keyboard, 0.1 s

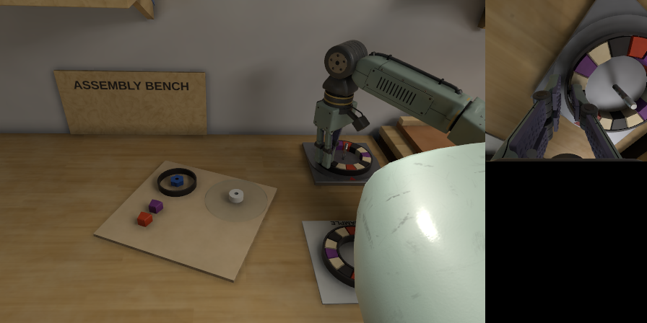R 222 492 744, 0 100 0, 80 0 60, 13. Base. Camera 543, 2 57 82, 100 -3 0

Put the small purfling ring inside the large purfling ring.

> z3
